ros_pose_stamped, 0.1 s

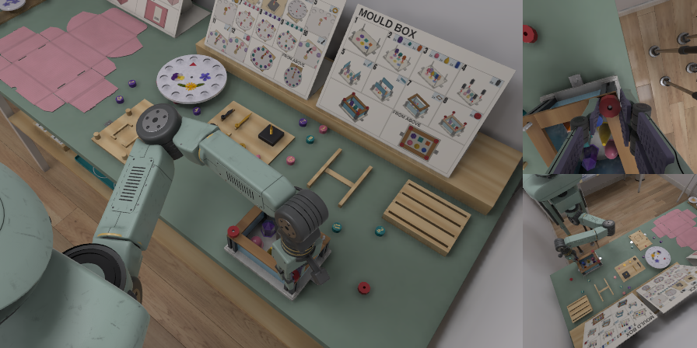R 493 -245 100, 0 0 -100, -89 45 0, 25. Base. Camera 133 -368 987, 51 28 -81, 48 -88 0
pose: {position: {x: 0.4933, y: -0.2446, z: 0.1001}, orientation: {x: -0.524, y: 0.852, z: 0.001, w: 0.002}}
gripper: {position: 0.0251}
base: {forward: 0.0000, left: 0.0000, turn_left: 0.000}

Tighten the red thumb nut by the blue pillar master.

pose: {position: {x: 0.4924, y: -0.2451, z: 0.1011}, orientation: {x: -0.319, y: 0.948, z: 0.000, w: 0.002}}
gripper: {position: 0.0002}
base: {forward: 0.0000, left: -0.0001, turn_left: 0.000}
